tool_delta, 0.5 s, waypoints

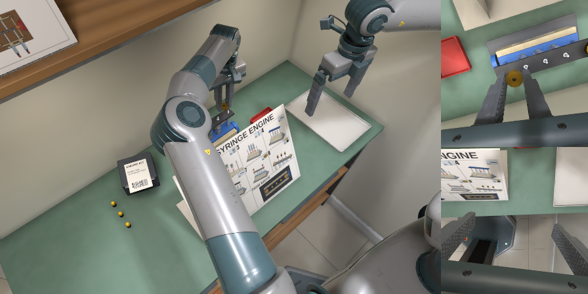R 298 612 564, 0 100 0, 87 0 49, 128. L 10 760 683, 0 100 0, -86 0 -52, 26. Base. Camera 977, 0 83 56, 100 0 0

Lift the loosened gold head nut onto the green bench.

R500499500500500500500 L548693503500500556474 B500500500
